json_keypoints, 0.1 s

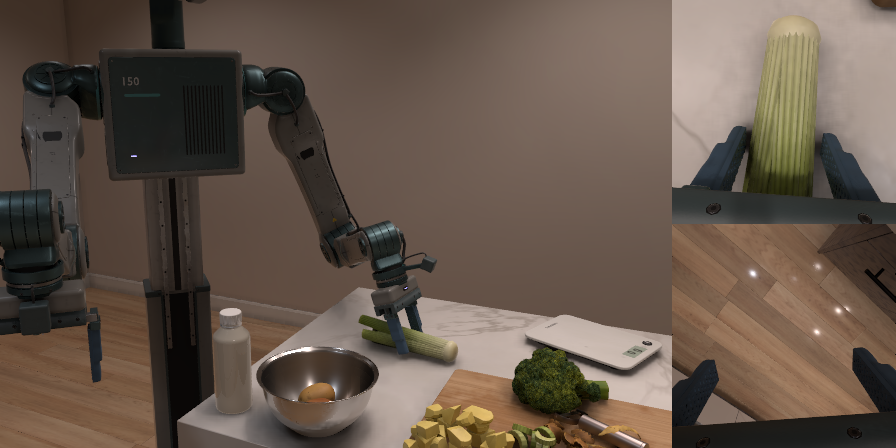R 724 -239 165, 0 0 -100, 0 100 0, 110. L 482 395 21, 27 21 -94, 61 -79 0, 60. Camera 1569 -141 552, -92 32 -23, 33 94 0
{"right": {"points": [724.5, -239.1, 284.6, 724.3, -304.4, 164.7, 724.3, -174.4, 164.5]}, "left": {"points": [449.7, 369.4, 133.6, 507.0, 363.1, 20.9, 458.0, 426.8, 21.1]}}

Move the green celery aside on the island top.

{"right": {"points": [724.5, -239.3, 284.5, 724.4, -304.4, 164.6, 724.4, -174.4, 164.4]}, "left": {"points": [449.6, 369.3, 133.3, 505.9, 364.2, 20.6, 458.7, 425.5, 20.8]}}
